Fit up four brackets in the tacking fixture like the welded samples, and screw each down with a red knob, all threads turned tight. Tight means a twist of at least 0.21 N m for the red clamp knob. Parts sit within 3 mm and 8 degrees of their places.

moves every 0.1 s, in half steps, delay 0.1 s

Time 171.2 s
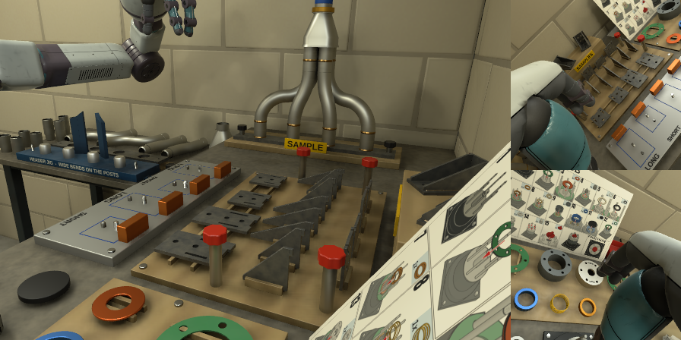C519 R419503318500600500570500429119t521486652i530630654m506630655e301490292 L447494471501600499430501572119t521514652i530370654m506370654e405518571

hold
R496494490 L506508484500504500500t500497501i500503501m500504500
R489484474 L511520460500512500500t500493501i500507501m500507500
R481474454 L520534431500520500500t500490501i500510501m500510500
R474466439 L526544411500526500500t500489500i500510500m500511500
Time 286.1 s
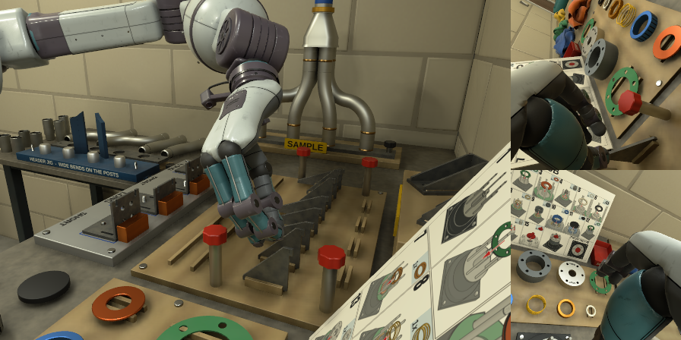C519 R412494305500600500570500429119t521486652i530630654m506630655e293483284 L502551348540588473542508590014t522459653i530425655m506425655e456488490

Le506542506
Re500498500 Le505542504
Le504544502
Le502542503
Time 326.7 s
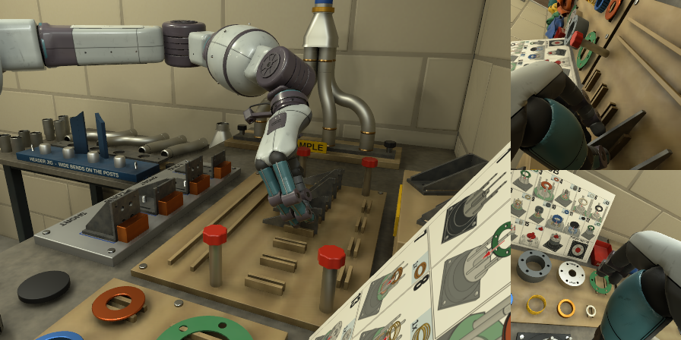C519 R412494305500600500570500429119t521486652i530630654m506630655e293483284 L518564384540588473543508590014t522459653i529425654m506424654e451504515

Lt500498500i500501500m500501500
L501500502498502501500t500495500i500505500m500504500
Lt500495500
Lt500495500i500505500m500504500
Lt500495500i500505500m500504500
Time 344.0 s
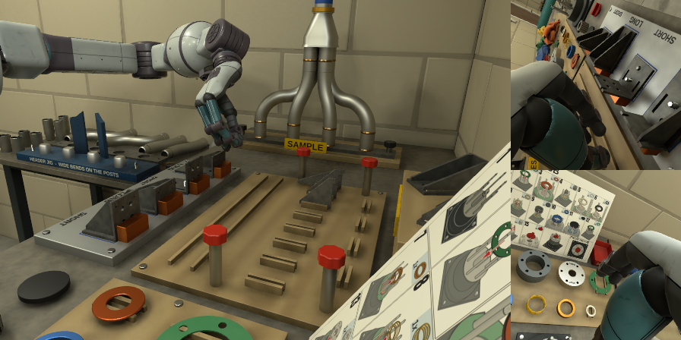C519 R412494305500600500570500429119t521486652i530630654m506630655e293483284 L489552444541587474547504588014t522459653i530425655m505425655e414517566

L584508426497496499500
L584510426497496499500
L583510424497496499500
L583508424
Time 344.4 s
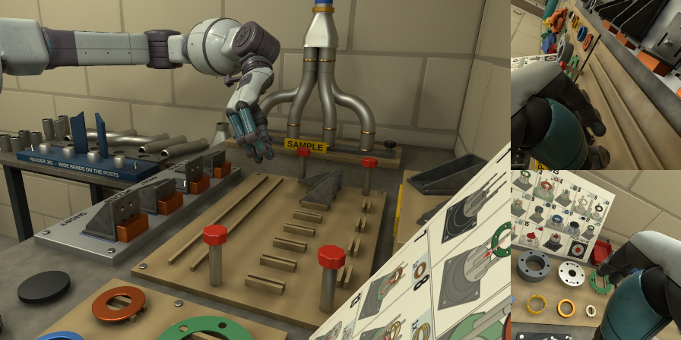C519 R412494305500600500570500429119t521486652i530630654m506630655e293483284 L506553429540588474545506589014t522459653i530425655m505425655e430508552

L584508426497498499500e562468413
L576516433497496499500e552480417
L565534444
L544540461
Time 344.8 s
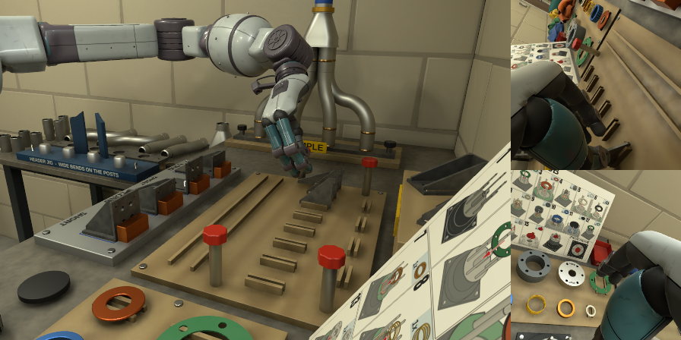C519 R412494305500600500570500429119t521486652i530630654m506630655e293483284 L522555413539588473544508590014t522459653i530425655m505425655e442501534

L520542483
L504534500
hold
L499504503
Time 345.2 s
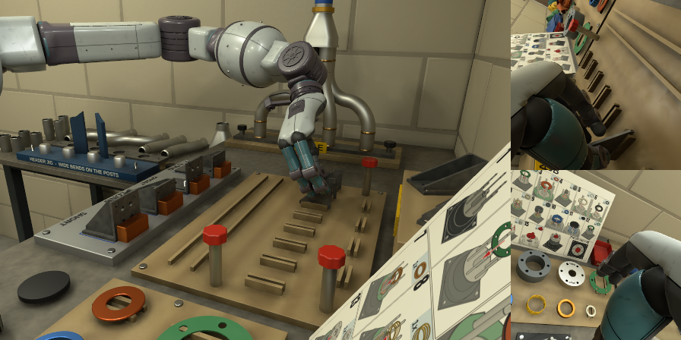C519 R412494305500600500570500429119t521486652i530630654m506630655e293483284 L528563408540588473543508590014t522459653i530425655m505425655e446501527

hold
hold
Lt500496500i500503500m500504500
Lt500495500i500505500m500506500
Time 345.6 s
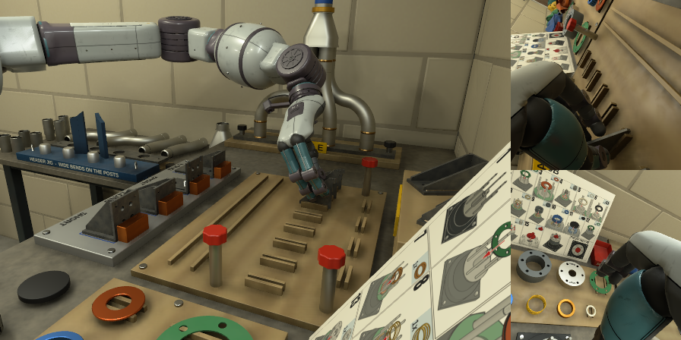C519 R412494305500600500570500429119t521486652i530630654m506630655e293483284 L528563408540587473543508590014t522459653i530425655m505425655e446501527

Lt500495500i500505500m500506500
Lt500495500i500505500m500506500
Lt500495500i500505500m500506500
Lt500499500i500505500m500501500
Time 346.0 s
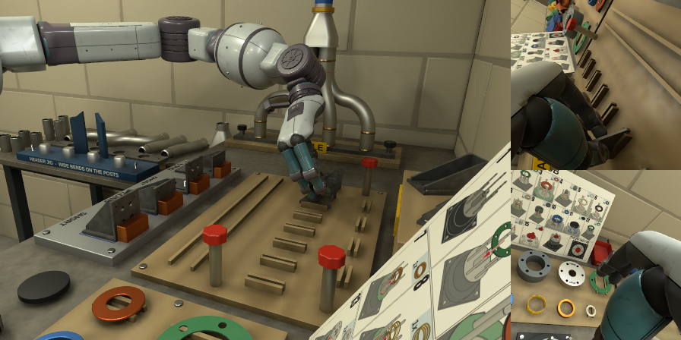C519 R412494305500600500570500429119t521486652i530630654m506630655e293483284 L528563409541587473543508590003t522454654i530430655m505431655e446501527

Lt501491497i500505498m501503498
Lt502481493i499510495m501506496
Lt503474489i499514493m501508495
L502498499t502476490
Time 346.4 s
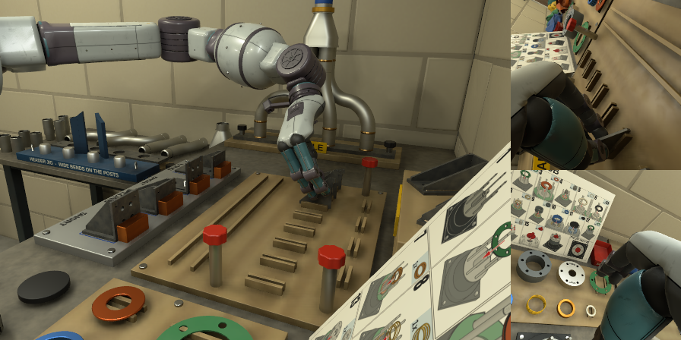C519 R412494305500600500570500429119t521486652i530630654m506630655e293483284 L528563409541587473543508590000t522452653i530433654m506433655e446501527

L500484500i499515494m500509496
L500470500
L500458500
L499458498
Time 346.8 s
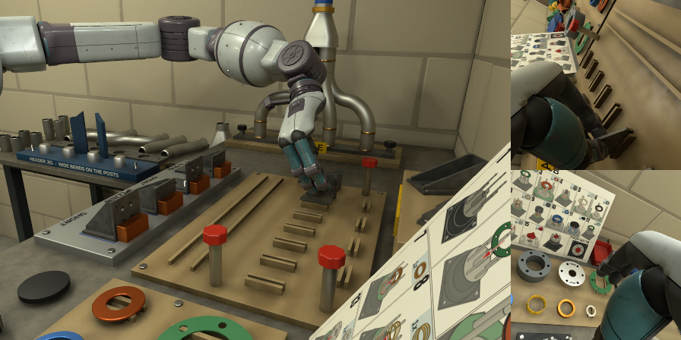C519 R412494305500600500570500429119t521486652i530630654m506630655e293483284 L528561409541587473543508590000t521451653i529433654m505433654e446501527

L499470498
hold
hold
hold
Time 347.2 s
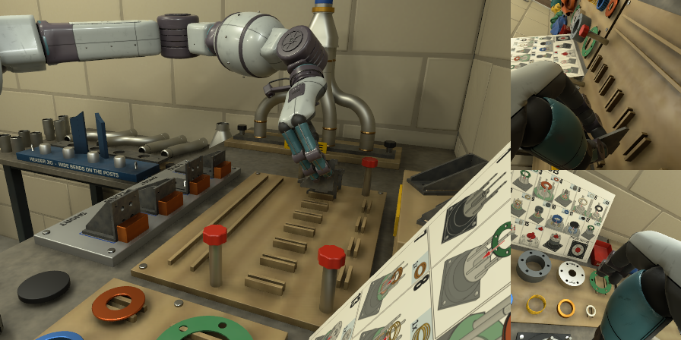C519 R412494305500600500570500429119t521486652i530630654m506630655e293483284 L528555408541587473543508590000t521451653i528433654m505434654e446499527

L476492510
L450482521
L421474532502502499500
L406472538
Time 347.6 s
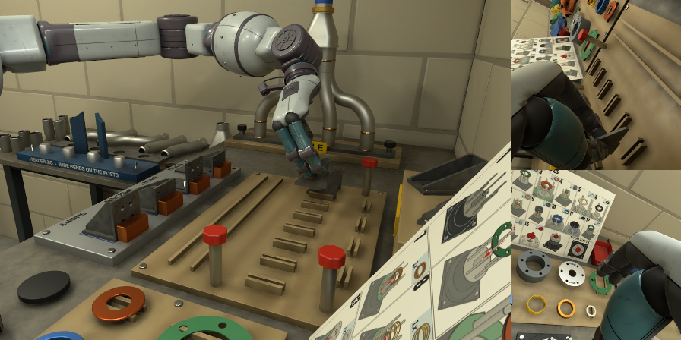C519 R413494304500600500570500429119t521486652i530630654m506630655e293483284 L524554410541587473543507590000t521451653i528433654m505434654e443500532

L397474542502504499500
L397476542
L396476540501504502500
L397474542
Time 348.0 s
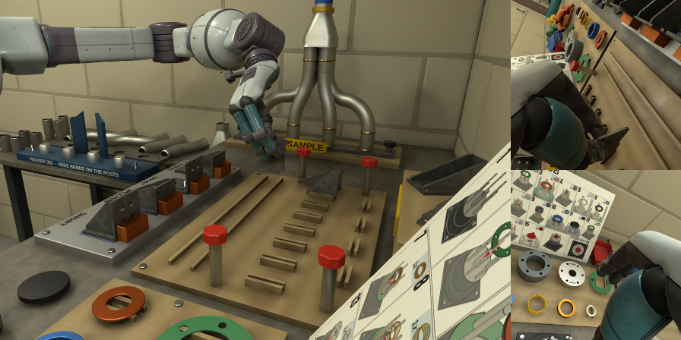C519 R412494305500600500570500429119t521486652i530630654m506630655e293483284 L504548418542587474544506589000t521451653i528433654m505434654e433505547

L397474542501504502500
L397474542e448534553
L396476540503504501500
L398482541
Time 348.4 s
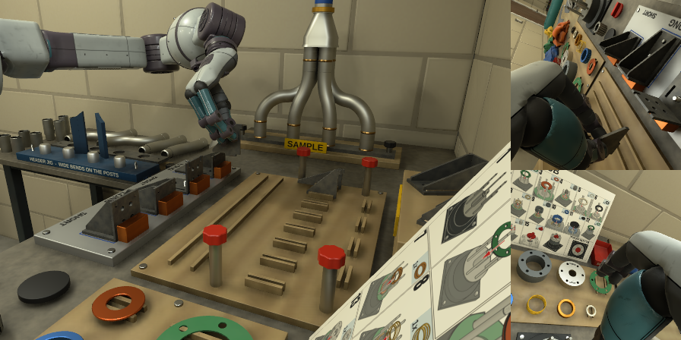C519 R412494305500600500570500429119t521486652i530630654m506630655e293483284 L483543426541587473546506589000t521451653i528433654m505434654e422514559

L410508536
L426540529502502503500
L457566517e465520524
L487576506e481504514
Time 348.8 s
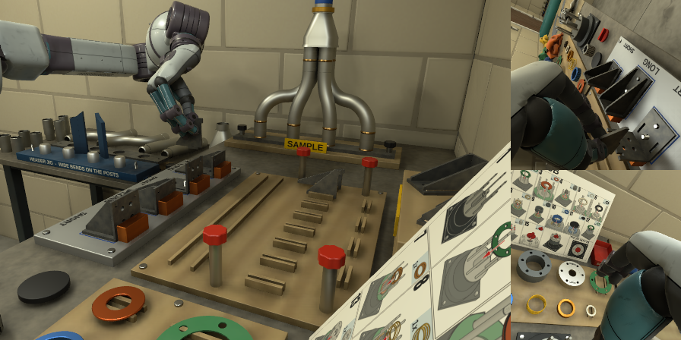C519 R412494305500600500570500429119t521486652i530630654m506630655e293483284 L464544434541587474547504588000t521451653i528433654m505434654e411521568

L507568496
L511552495
L507526496
L502508499
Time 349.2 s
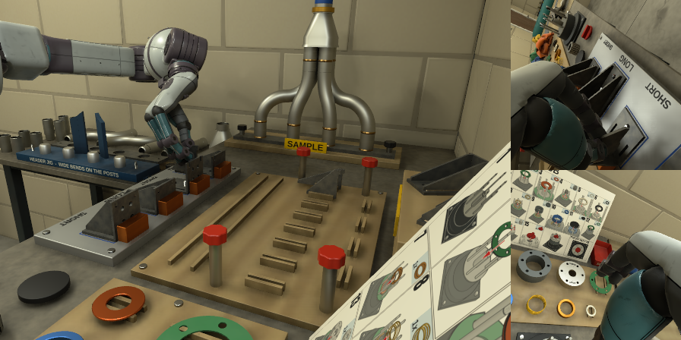C519 R412494305500600500570500429119t521486652i530630654m506630655e293483284 L464558434540588474547504588000t521451653i528433654m505434654e409522570

hold
hold
L501502502499500498500
L504506502
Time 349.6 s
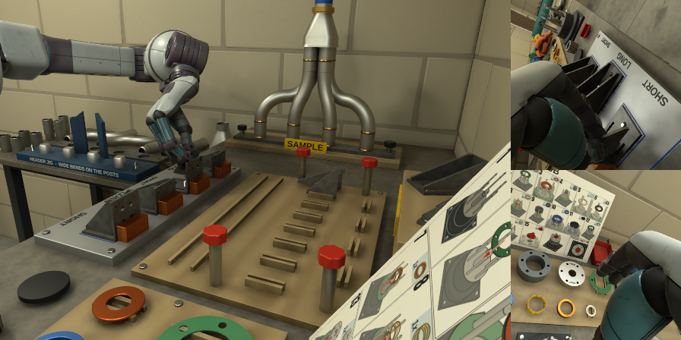C519 R412494305500600500570500429119t521486652i530630654m506630655e293483284 L464559434540588474548504588000t521451653i528433654m505434654e409522569

L504508502t501477491i501516493
L502506499
L498504497500502500500
L497504495
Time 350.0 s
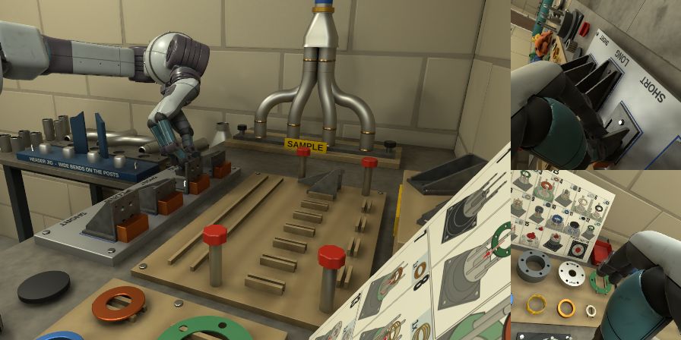C519 R412494305500600500570500429119t521486652i530630654m506630655e293483284 L465560434541587474548504588000t521452653i530433654m505434654e409522570

hold
L502504499i498514494
L502504503
hold
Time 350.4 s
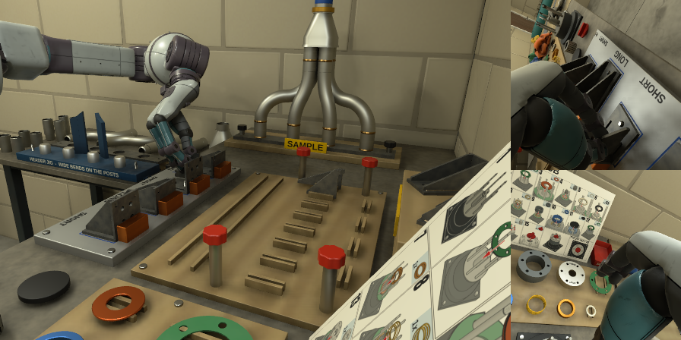C519 R412494305500600500570500429119t521486652i530630654m506630655e293483284 L464561433540587473548504587000t522452653i530433654m505433654e409522569

L501502502
L502502499
L502504499
L499504498
L500508500
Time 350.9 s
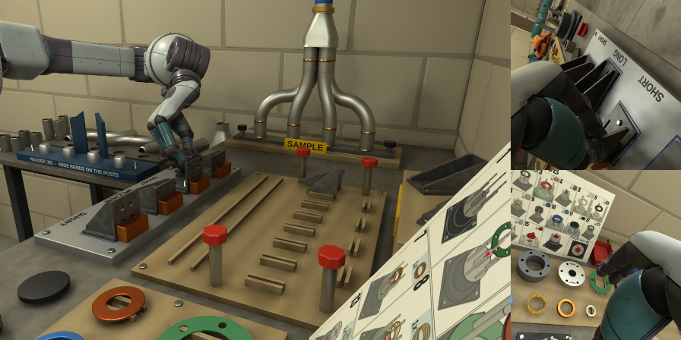C519 R412494305500600500570500429119t521486652i530630654m506630655e293483284 L464561434540587473548504587000t521452653i529433654m505433654e409522570

L501510502
L501510502
hold
hold
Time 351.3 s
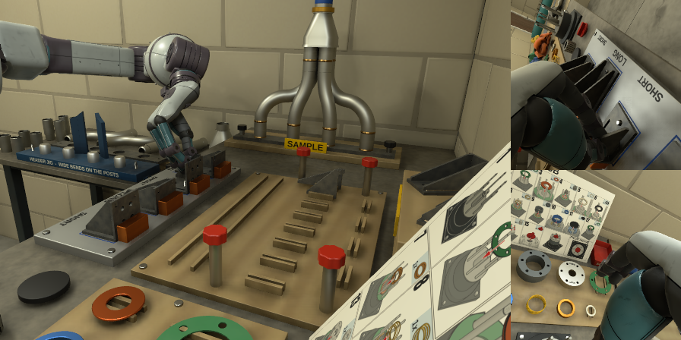C519 R412494305500600500570500429119t521486652i530630654m506630655e293483284 L464561434541587473548504587000t521451653i529433654m505433654e409522570

L503504501
L503498501500500500500
L502498499497496499500
L499498498496494498500
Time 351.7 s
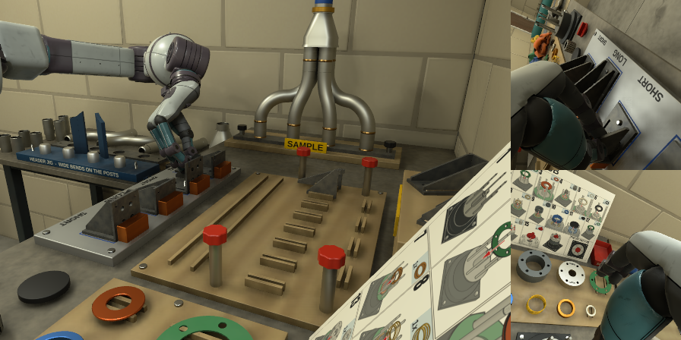C519 R412494305500600500570500429119t521486652i530630654m506630655e293483284 L464561434541587473548504587000t521451653i529433654m505433655e409522570

L498502501
hold
L500504500
L501504497
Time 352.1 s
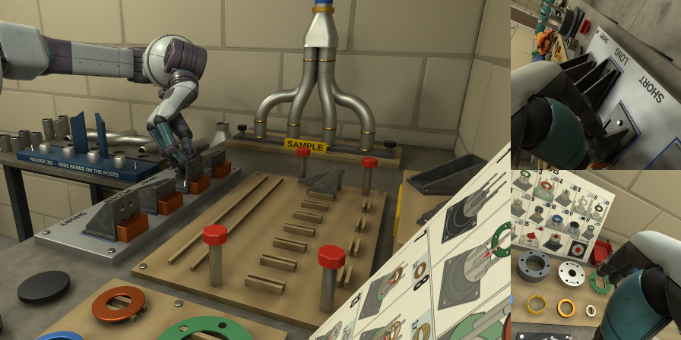C519 R412494305500600500570500429119t521486652i530630654m506630655e293483284 L464561434542586473546505589000t521451653i529433654m505433655e407523570

L499508498
L500508500
L501506502
hold
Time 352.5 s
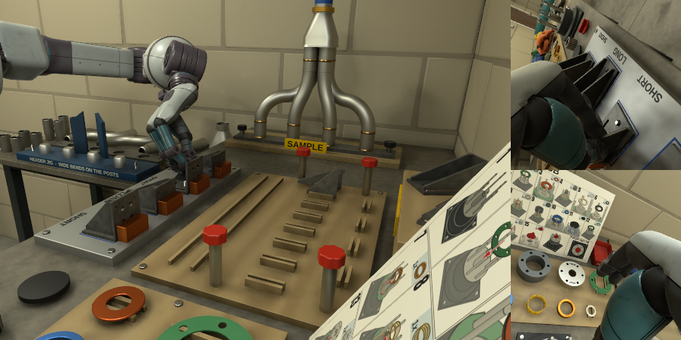C519 R412494305500600500570500429119t521486652i530630654m506630655e293483284 L464562434542586473546505589000t521451653i529433654m505433655e408523570

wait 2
Lt501488496i500508497m501504498
Lt500501500i500501500m500501500
Li500499500m500499500
hold
Lt500500499i500499500m500499500
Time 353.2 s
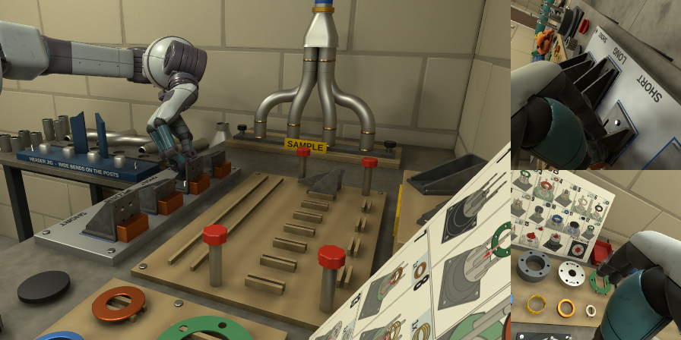C519 R412494305500600500570500429119t521486652i530630654m506630655e293483284 L464562434542586473546505589001t521453653i529432655m505432655e407523570

L500502500t500501500i500499500m500499500
Lt500505500i500495500m500495500
Lt500507500i500493499m500492499
Lt500505500i500495500m501494499
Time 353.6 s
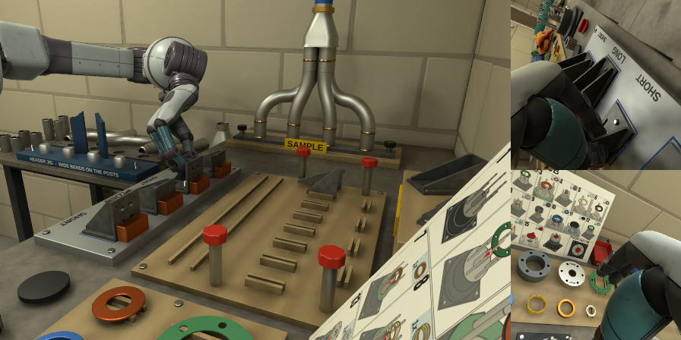C519 R412494305500600500570500429119t521486652i530630654m506630655e293483284 L464563434542586473546505589005t521455653i529429654m505430655e407523570

Lt501502500
L500484500
L502456499i501501500e505496497
L511430498e514488492
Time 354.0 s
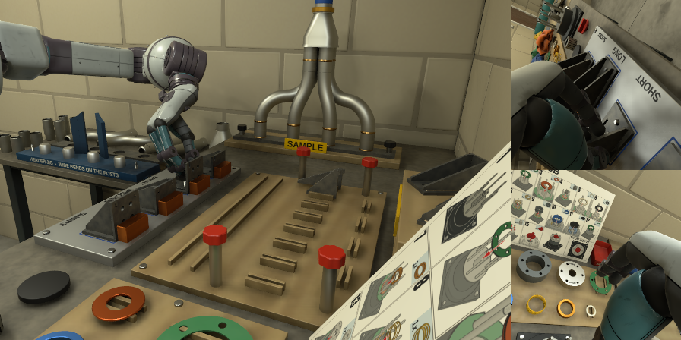C519 R412494305500600500570500429119t521486652i530630654m506630655e293483284 L464562434542586473546505589015t521460653i529424654m506424654e407523570

L527418495m500501500e526482484
L553430491e538476474
L583456482498498501500
L604486479
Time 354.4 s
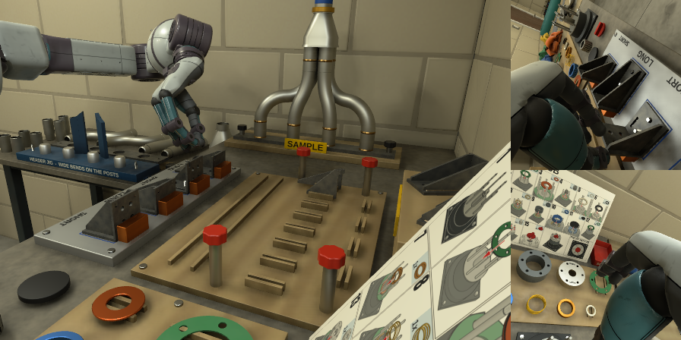C519 R412494305500600500570500429119t521486652i530630654m506630655e293483284 L472546433542586473546505589014t522460653i530425654m506425654e415518566

L611508479501498502500
L613520478501498502500
L612524476
L613524478500498500500
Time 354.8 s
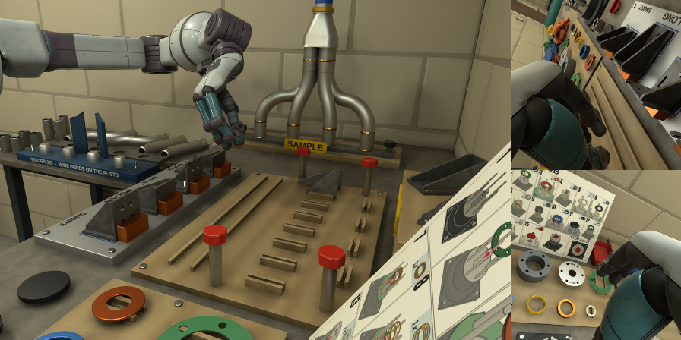C519 R412494305500600500570500429119t521486652i530630654m506630655e293483284 L494547428540587473545507589014t522460653i530425654m506425654e426510555

L611524479500496500500
L613526478
L613526478499498498500
L605532481499498498500e550478428
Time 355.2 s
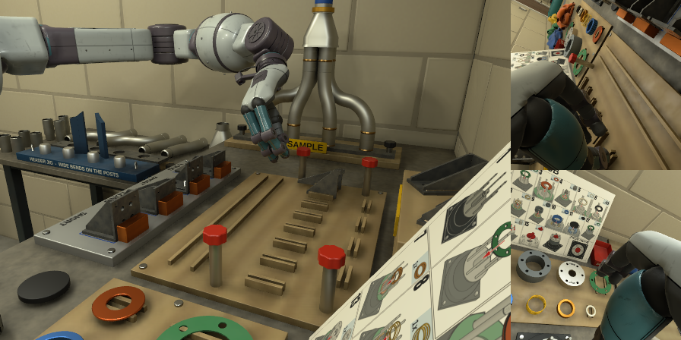C519 R412494305500600500570500429119t521486652i530630654m506630655e293483284 L514551424540588473544507590014t522460653i530425654m506425654e435504545

L590542483e542490435
L561550489500498500500
L529546494
L507536500
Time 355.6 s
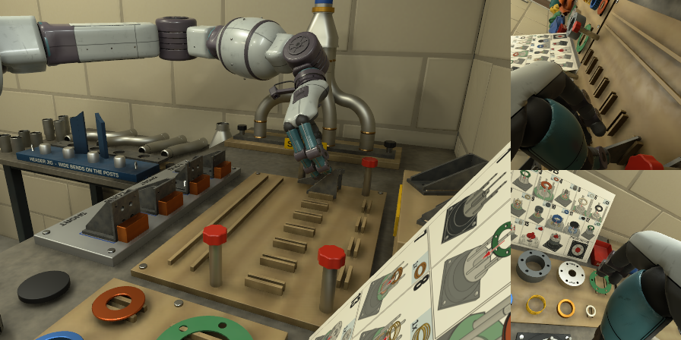C519 R412494305500600500570500429119t521486652i530630654m506630655e293483284 L532559420539588473543508590014t522460653i530425654m506425654e443501532

L499518503
hold
hold
hold
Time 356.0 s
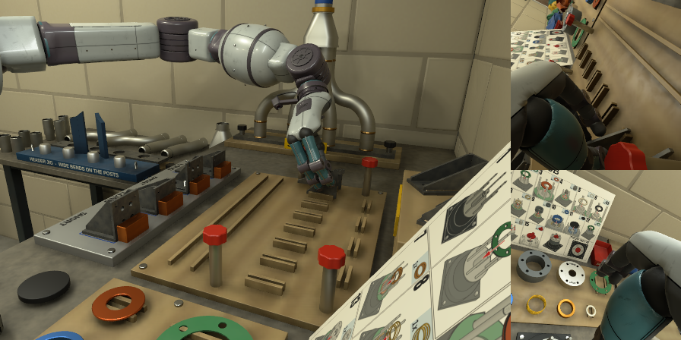C519 R412494305500600500570500429119t521486652i530630654m506630655e293483284 L533563420540588473543508590014t522460653i530425654m506425654e444501531

Lt500498500i500503500m500502500
Lt500496500i500504500m500504500
Li500504500
Lt500496500i500505500m500504500
Lt500497500i500504500m500504500
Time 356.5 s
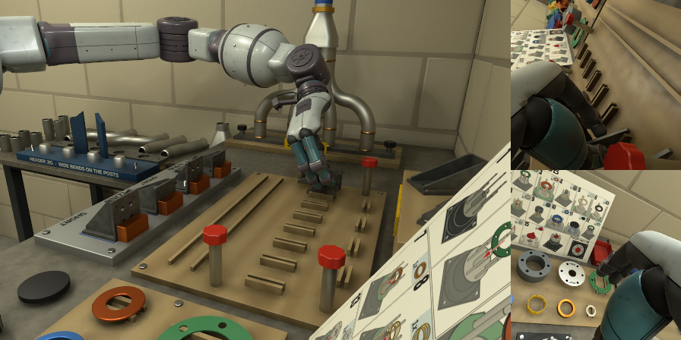C519 R412494305500600500570500429119t521486652i530630654m506630655e293483284 L533563420540588473543508590008t522457653i530429654m506428654e444501531

Lt500497500i500505500m500504500
Lt499496500i500503500m500504500
Lt500497499i499502499m500501500
Lt501488496i499508497m500502499
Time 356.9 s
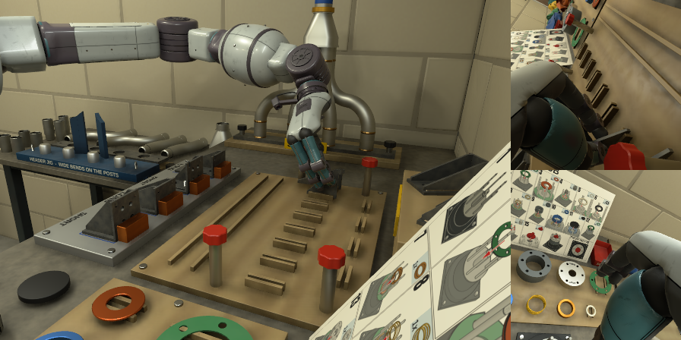C519 R412494305500600500570500429119t521486652i530630654m506630655e293483284 L533563420540588473543508590002t522454653i530433655m506432654e444501531

L502498499t502479492i499513494m500505497
L502486499t503477491i499515493m500507496
L500470500i499516493m501508496
L498458501i500516494
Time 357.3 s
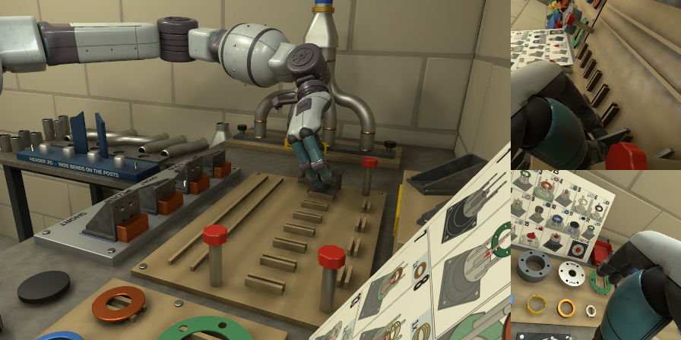C519 R412494305500600500570500429119t521486652i530630654m506630655e293483284 L533563420540588473543508590000t521452652i529434654m505433654e444501531

L500456500
L500470500
hold
hold
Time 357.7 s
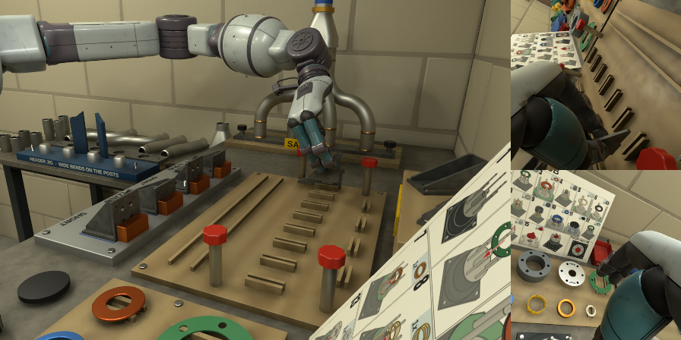C519 R412494305500600500570500429119t521486652i530630654m506630655e293483284 L533555420540587473543508590000t522452653i530434654m506433654e444500531

hold
L472492501
L443482502
L410474506
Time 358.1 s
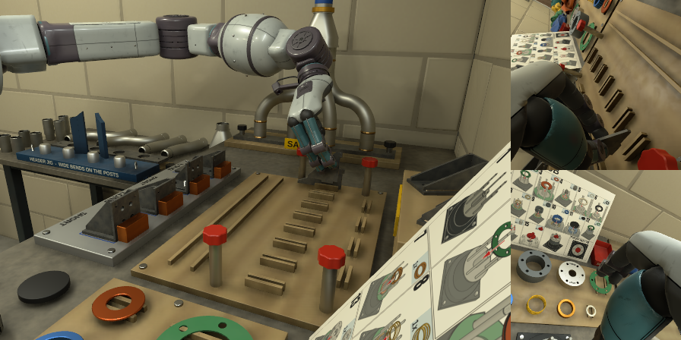C519 R413494305500600500570500429119t521486652i530630654m506630655e293483284 L532555420540588473543508590000t522452653i530434655m506433654e443500533

L393472509
L384474510
L385474507
L385474507
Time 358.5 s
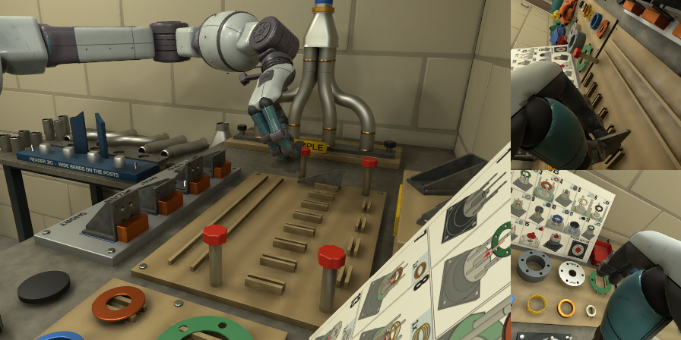C519 R412494305500600500570500429119t521486652i530630654m506630655e293483284 L512549422541587473543507590000t522452653i530434655m506433654e434504546

L384474505499500503500
L383476508
L383474508e461528540
L385474507501500502500e462522537
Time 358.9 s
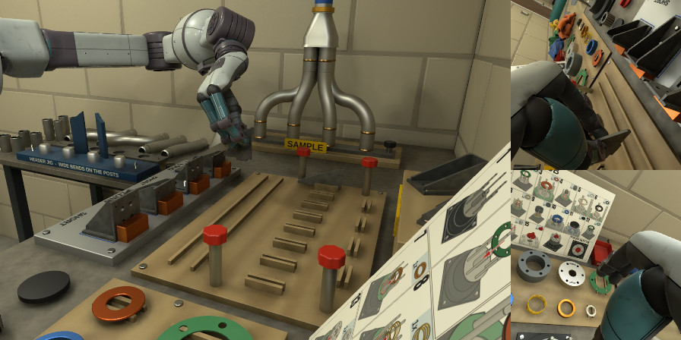C519 R412494305500600500570500429119t521486652i530630654m506630655e293483284 L488544423541587473542508590000t522452653i530434655m506433654e425512556

L385480507
L395504505
L412534505
L447564502
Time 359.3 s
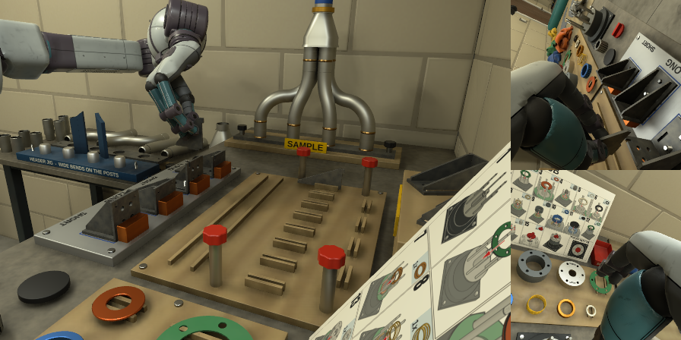C519 R412494305500600500570500429119t521486652i530630654m506630655e293483284 L465541425541587474542507591000t522452653i530434655m506433654e417517563

L481578500
L504572495
L511554495
L507528496
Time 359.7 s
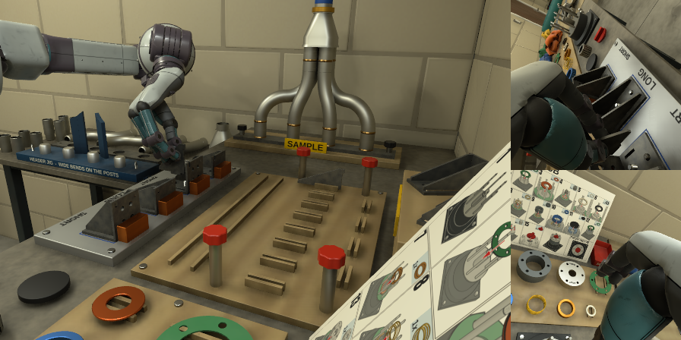C519 R412494305500600500570500429119t521486652i530630654m506630655e293483284 L459555424540588474542508590000t522452653i530434655m506433654e414520566

L502510499
hold
hold
L504502502
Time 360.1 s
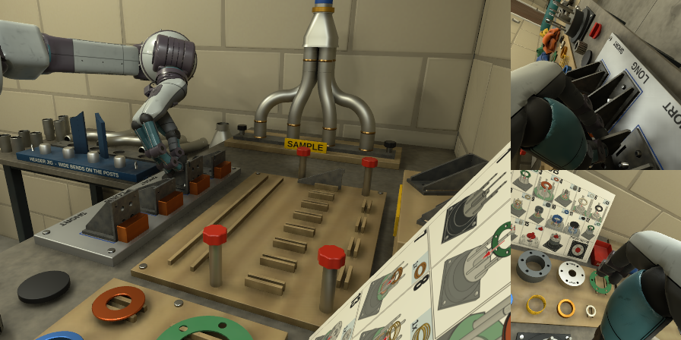C519 R412494305500600500570500429119t521486652i530630654m506630655e293483284 L459559424540588474542508590000t522452653i530434655m506433654e414520566

L505504501500502500500
L504506502
L502508499
L499506498
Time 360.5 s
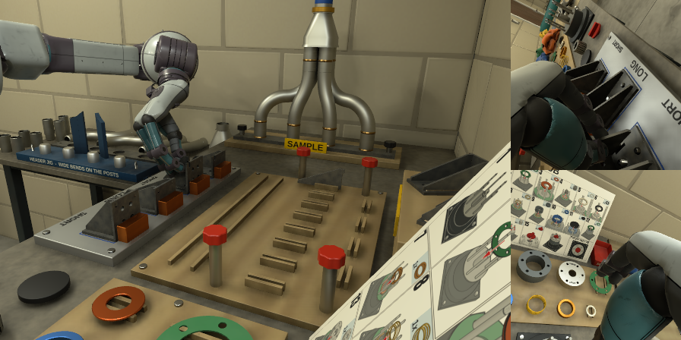C519 R412494305500600500570500429119t521486652i530630654m506630655e293483284 L460559424540588473543508590000t522452653i530434655m506433654e414520566

L497504495
hold
L501504497
L503502501
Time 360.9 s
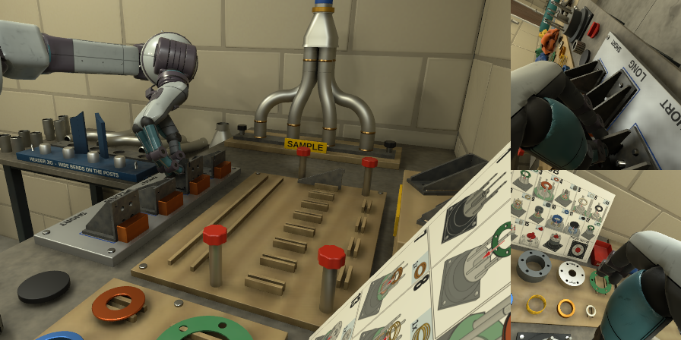C519 R412494305500600500570500429119t521486652i530630654m506630655e293483284 L460561424540588473543508590000t522452653i530434655m506433654e414520566

L502504503e498492504
Le498496501
L500502500
L502504499
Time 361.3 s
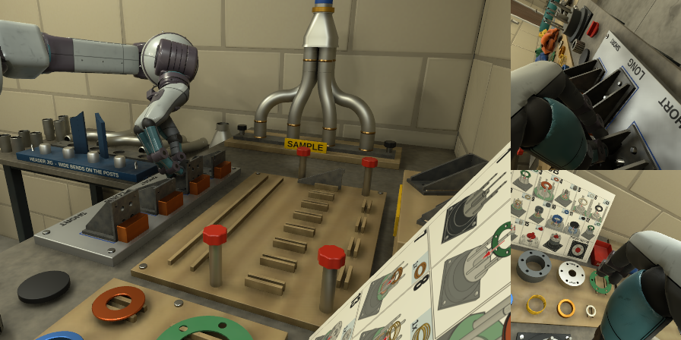C519 R412494305500600500570500429119t521486652i530630654m506630655e293483284 L460561424540588473543508590000t522452653i530434655m506433654e414519566

L499504498
L500506500
L500510500
hold
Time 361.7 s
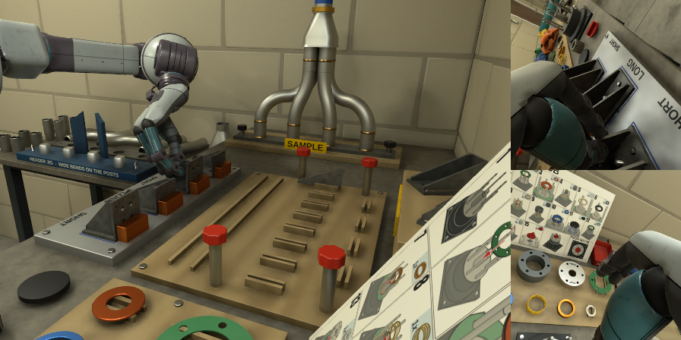C519 R412494305500600500570500429119t521486652i530630654m506630655e293483284 L460562424540588473543508590000t522452653i530434655m506433654e414519566

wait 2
Lt502483494i499512495m500505497
Lt501494498i500504498m500502499
Lt500501500i500499500m500499500
hold
Lt500501500i500499500m500499500
Lm500499500
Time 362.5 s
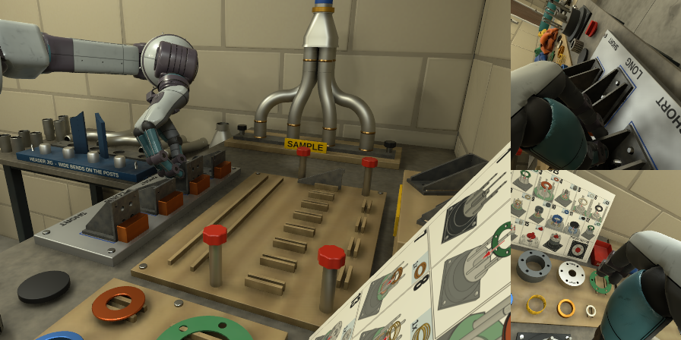C519 R412494305500600500570500429119t521486652i530630654m506630655e293483284 L460562424540588473543508590002t522454653i530432655m506432654e414519566

Lt500502500i500497500m500497500
Lt500506500i500492500m500494500
hold
Lt500503500i500496500
